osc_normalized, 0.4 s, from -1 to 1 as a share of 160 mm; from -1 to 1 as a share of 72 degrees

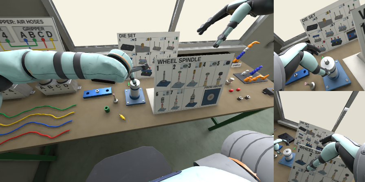R 378 -313 385, 12 46 -88, 97 -26 0, 81, tips 13 -10 103, 18 89 104, 3 90 105. L 469 -103 170, 3 -38 -92, -100 -7 0, 65, tips 13 -1 104, 20 -78 105, 5 -78 105. Base. Head -15 44. Camera 147 -24 491, 59 -19 -79, -26 -96 4

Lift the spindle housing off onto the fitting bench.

[0.000, 0.002, 0.001, 0.000, 0.000, 0.000, -1.00, 0.000, 0.000, 0.000, 0.000, 0.000, 0.000, 0.000, 0.000, 0.000, 0.000, -0.040, -0.212, -0.025, 0.001, 0.011, -0.51, 0.003, -0.024, 0.000, 0.000, 0.026, 0.000, 0.000, 0.020, 0.000, 0.000, 0.000, 0.000, 0.000, 0.000]
